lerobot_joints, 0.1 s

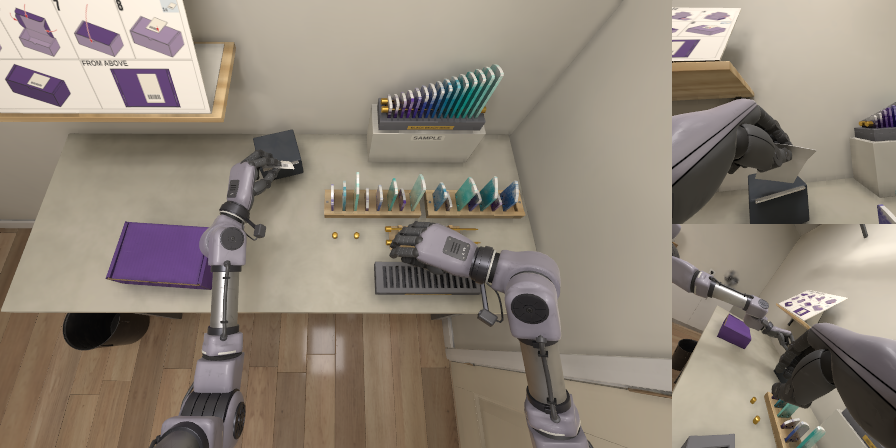R joints -11 23 136 73 -68 -42, 379 -132 1063, 22 48 -85, 36 77 53, 14, tips 15 32 124, 22 61 125, 5 60 125, -12 61 122, -31 62 109. L joints 4 -2 98 54 -23 -23, 610 145 1017, 64 -56 -52, -72 -20 -67, 0, tips 15 -47 123, 21 -56 125, 5 -63 124, -12 -43 55, -28 -40 51. Torso joints 574. Base. Head 0 69. Camera 216 0 1661, 36 0 -93, 0 -100 0
{"right_j1.pos": -11.4, "right_j2.pos": 22.7, "right_j3.pos": 135.7, "right_j4.pos": 72.7, "right_j5.pos": -68.1, "right_j6.pos": -42.2, "right_grip.pos": 14, "right_thumb_x.pos": 14.5, "right_thumb_y.pos": 32.1, "right_thumb_z.pos": 124.3, "right_index_x.pos": 21.7, "right_index_y.pos": 61.3, "right_index_z.pos": 125.0, "right_middle_x.pos": 5.0, "right_middle_y.pos": 60.4, "right_middle_z.pos": 125.2, "right_ring_x.pos": -12.0, "right_ring_y.pos": 61.1, "right_ring_z.pos": 121.6, "right_little_x.pos": -31.2, "right_little_y.pos": 62.0, "right_little_z.pos": 109.3, "left_j1.pos": 4.1, "left_j2.pos": -2.2, "left_j3.pos": 98.4, "left_j4.pos": 54.3, "left_j5.pos": -23.4, "left_j6.pos": -22.9, "left_grip.pos": 0, "left_thumb_x.pos": 14.6, "left_thumb_y.pos": -46.9, "left_thumb_z.pos": 123.2, "left_index_x.pos": 21.2, "left_index_y.pos": -55.7, "left_index_z.pos": 125.0, "left_middle_x.pos": 5.0, "left_middle_y.pos": -62.7, "left_middle_z.pos": 123.6, "left_ring_x.pos": -11.8, "left_ring_y.pos": -42.8, "left_ring_z.pos": 55.3, "left_little_x.pos": -27.7, "left_little_y.pos": -40.1, "left_little_z.pos": 50.8, "t1.pos": 574.1, "forward.pos": 0.0, "left.pos": 0.0, "turn_left.pos": 0.0, "pan.pos": 0.0, "tilt.pos": 68.8}

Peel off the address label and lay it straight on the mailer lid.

{"right_j1.pos": -11.4, "right_j2.pos": 22.7, "right_j3.pos": 135.6, "right_j4.pos": 72.7, "right_j5.pos": -68.1, "right_j6.pos": -42.2, "right_grip.pos": 14, "right_thumb_x.pos": 14.6, "right_thumb_y.pos": 31.7, "right_thumb_z.pos": 124.6, "right_index_x.pos": 21.7, "right_index_y.pos": 61.3, "right_index_z.pos": 125.0, "right_middle_x.pos": 5.0, "right_middle_y.pos": 60.2, "right_middle_z.pos": 125.1, "right_ring_x.pos": -12.4, "right_ring_y.pos": 61.0, "right_ring_z.pos": 121.6, "right_little_x.pos": -31.0, "right_little_y.pos": 61.9, "right_little_z.pos": 109.4, "left_j1.pos": 4.1, "left_j2.pos": -2.0, "left_j3.pos": 99.3, "left_j4.pos": 57.1, "left_j5.pos": -24.8, "left_j6.pos": -24.6, "left_grip.pos": 0, "left_thumb_x.pos": 16.9, "left_thumb_y.pos": -57.0, "left_thumb_z.pos": 119.1, "left_index_x.pos": 20.2, "left_index_y.pos": -45.0, "left_index_z.pos": 120.8, "left_middle_x.pos": 5.0, "left_middle_y.pos": -60.8, "left_middle_z.pos": 122.8, "left_ring_x.pos": -11.6, "left_ring_y.pos": -42.4, "left_ring_z.pos": 55.5, "left_little_x.pos": -27.5, "left_little_y.pos": -40.2, "left_little_z.pos": 50.7, "t1.pos": 574.1, "forward.pos": 0.0, "left.pos": 0.1, "turn_left.pos": 0.0, "pan.pos": 0.0, "tilt.pos": 68.8}
